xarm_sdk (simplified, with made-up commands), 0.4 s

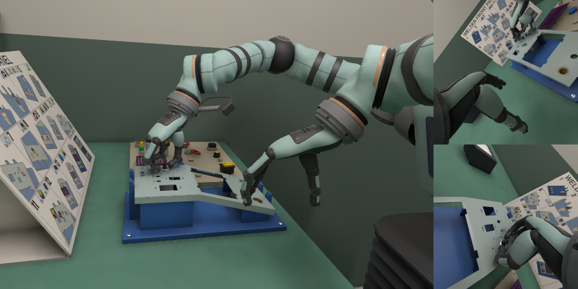R 671 -126 62, 0 -1 -100, 79 61 -1, 10, tips 15 24 90, 15 55 92, 5 36 58. L 503 57 97, 4 0 -100, -100 7 -4, 81, tips 13 10 103, 17 -88 105, 3 -88 105. Base. Camera 661 447 294, -15 -94 -29, -99 13 7
right.set_servo_cartesian([670.6, -125.8, 62.1, -179.4, 0.6, 127.8])
right.set_gripper_position(101)
right.move_thumb(14.5, 23.5, 90.4)
right.move_index(15.2, 55.3, 91.7)
right.move_middle(5.5, 36.0, 57.7)
left.set_servo_cartesian([503.5, 56.8, 96.9, -177.8, 0.0, -94.3])
left.set_gripper_position(850)
left.move_thumb(12.8, 9.6, 103.2)
left.move_index(17.2, -88.1, 104.6)
left.move_middle(3.2, -88.2, 105.1)
base.move(0.0, 0.0, 0.0)

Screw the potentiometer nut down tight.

right.set_servo_cartesian([671.9, -123.9, 61.4, -180.3, 0.2, 167.5])
right.set_gripper_position(98)
right.move_index(14.8, 55.6, 91.4)
right.move_middle(5.5, 36.0, 61.7)
left.set_servo_cartesian([503.8, 56.6, 96.6, -177.8, 0.0, -94.3])
left.move_thumb(12.6, 10.4, 103.1)
left.move_index(17.3, -88.1, 104.6)
left.move_middle(3.3, -88.3, 104.9)
base.move(0.0, -0.1, 0.0)
